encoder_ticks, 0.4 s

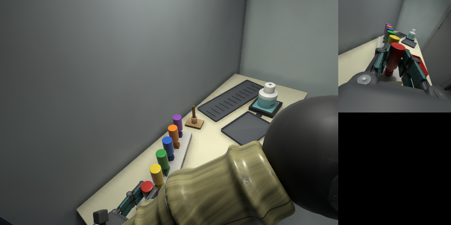R joints 111 -22 29 66 -82 -112 142, 823 34 892, 15 -98 -14, -99 -15 1, 32. Torso joints 533. Camera 551 170 1397, 55 -55 -63, -77 -63 -13
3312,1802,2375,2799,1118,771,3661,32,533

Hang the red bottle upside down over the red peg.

3311,1802,2375,2799,1118,771,3662,46,533
